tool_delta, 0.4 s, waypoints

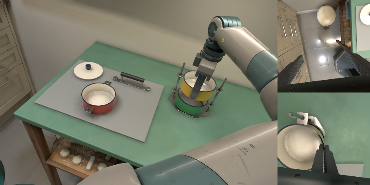R 273 466 519, 0 100 0, -45 0 -89, 4. L -526 254 709, 0 100 0, 95 0 -32, 128. Base. Camera 584, 9 68 73, 99 -13 0

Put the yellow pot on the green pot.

R500500535500500501497 L500500500 B500500501
